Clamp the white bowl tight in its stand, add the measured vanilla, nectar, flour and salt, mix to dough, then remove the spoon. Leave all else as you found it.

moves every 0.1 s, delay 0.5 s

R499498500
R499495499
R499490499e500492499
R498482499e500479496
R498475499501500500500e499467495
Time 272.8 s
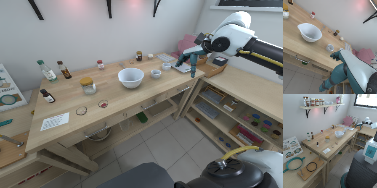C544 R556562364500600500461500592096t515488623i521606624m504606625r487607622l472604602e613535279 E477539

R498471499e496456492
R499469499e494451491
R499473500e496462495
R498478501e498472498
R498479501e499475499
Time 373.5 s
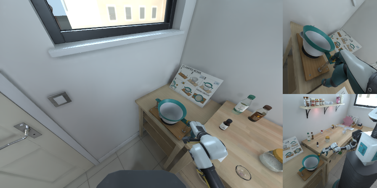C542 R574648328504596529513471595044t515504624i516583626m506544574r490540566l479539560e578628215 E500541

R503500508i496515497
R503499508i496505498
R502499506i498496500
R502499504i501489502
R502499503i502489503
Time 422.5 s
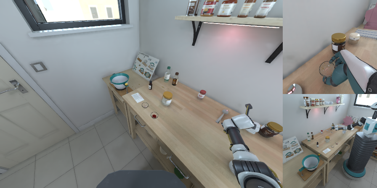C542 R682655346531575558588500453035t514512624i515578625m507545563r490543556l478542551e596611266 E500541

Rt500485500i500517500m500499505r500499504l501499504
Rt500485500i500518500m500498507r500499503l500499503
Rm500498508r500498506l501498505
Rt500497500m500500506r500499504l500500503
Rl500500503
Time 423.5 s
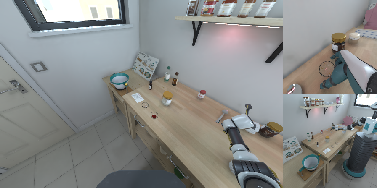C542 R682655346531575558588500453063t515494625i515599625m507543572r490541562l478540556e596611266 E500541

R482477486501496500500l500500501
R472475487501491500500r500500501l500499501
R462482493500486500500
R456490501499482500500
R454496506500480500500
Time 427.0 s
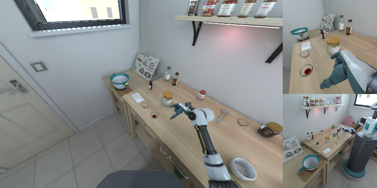C542 R550642361435575509514500599062t515494625i515599625m507543574r490541566l478539560e574630255 E500541

R497498499500499500500
hold
hold
hold
hold
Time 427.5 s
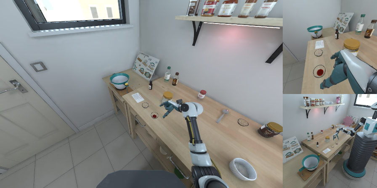C542 R536641363434575495492500600062t515494625i515599625m507543574r490541566l478539560e563631265 E500541

hold
R499499500
hold
R499499500
hold
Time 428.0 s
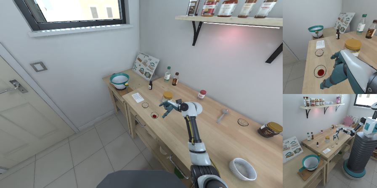C542 R535641363434575494491500600062t515494625i515599625m507543574r490541566l478539560e563631265 E500541

hold
R493505499t500503500i500495500
R487512498
R482519497i500496500
R480521497t500503500
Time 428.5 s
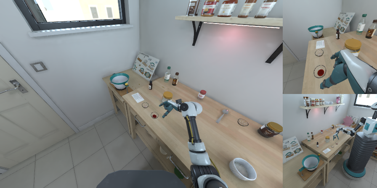C542 R536642364434575494491500600062t515494625i515599625m507543574r490541566l478539560e563631266 E500541

R480520498500500499500i500499500
R483517498t500499500
R488511498t500502500i500495500r500500499l501500499
R493507499t500502500i500500499r500499500l501500500
R496502499i500497500
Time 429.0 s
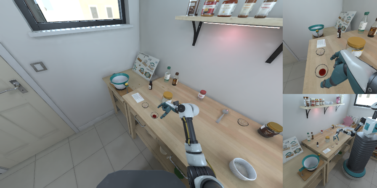C542 R531646363434575494491500600057t515497625i515594626m507543574r490541566l478539560e558632265 E500541

Rt500500499i500503500
hold
Ri500502500r500501500
hold
Rt500512500i500488500
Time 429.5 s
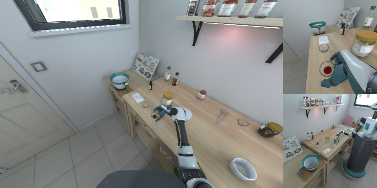C542 R525654363435575494491500600052t515500625i515591625m507543574r490540566l479539559e550634263 E500541

Rt500513500
Rt500513500i500489500
Rt500501500i500498500
Rt500503500i500495500r500500499l500500499
Rt501508499i501491499m500500497r500500497l500500498
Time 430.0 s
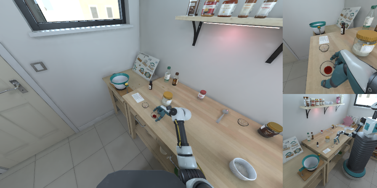C542 R524655362435575494491500600053t515500624i515593625m507543574r490540566l479539559e549634263 E500541

Rt501512499i501488499l501500497
Ri501490499m500500497r500500497
Rt500514499i501487499m500500497r500500497l501501497
Rm500500497r500500497
Rm500500497r500500497l500500498
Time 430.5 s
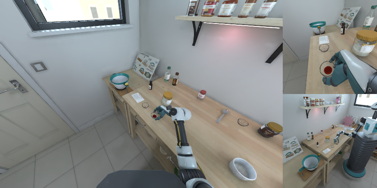C542 R524655362435575494491500600036t515511624i515581626m507543574r490540566l479539559e549634263 E500541

Rm500500497r500500497l500500498
hold
Rm500500497r500501498l500501498
hold
hold
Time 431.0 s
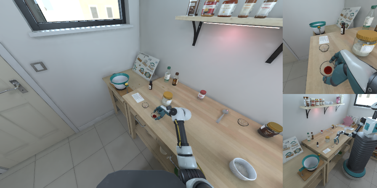C542 R524655362435575494491500600033t515513624i515580626m507543569r490540561l479540555e549634263 E500541

Rm500501499r499501499l500501499
hold
hold
R499490499t501513498m500501499r500501499
R499480499
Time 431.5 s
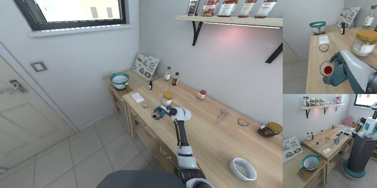C542 R524655362435575494491500600033t515513624i515580626m507543564r490541558l479540552e549634263 E500541

R499470500
R499465500
R499466500
R499472499
R499480499
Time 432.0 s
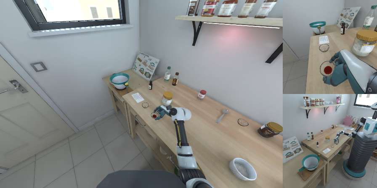C542 R524654362435575494491500600034t515513624i515580626m507545563r490542557l478541551e549634263 E500541

R499486499
hold
R498497499
hold
hold
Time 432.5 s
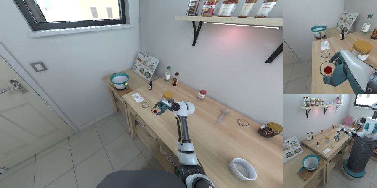C542 R524639362435576494491500600034t515514624i515580626m507545562r490542556l478541551e550632266 E500541

hold
B501502501
B506506503
B512513506
R497499502 B519520510
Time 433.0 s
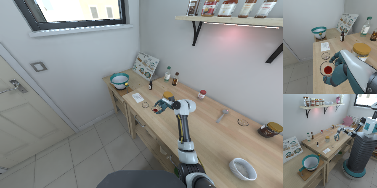C542 R524636362435576494491500600034t515514624i515580626m507545562r490542556l478541551e550632268 E500541

B525527514
B530532517
B534537519
B538542521
B541546523
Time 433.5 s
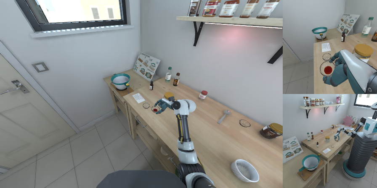C542 R523636363434575495491500600034t515514624i515580626m507545562r490542556l478541551e548632269 E500541

B544549525
B545550526
B546551526
B546551526
B545551526
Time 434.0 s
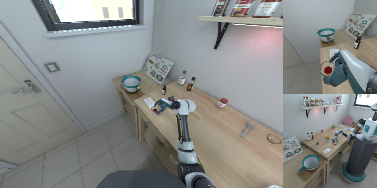C542 R524636363435575494491500600034t515514624i515580626m507545562r490542556l478541551e549632268 E500541

B543548525
B540545523
B537541521
B533537518
B529531516
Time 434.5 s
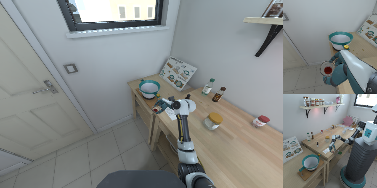C542 R524636362435576494491500600034t515514624i515580626m507545562r490542556l478541551e550632267 E500541

B524525513
B517518509
B510512506
B504505503
hold
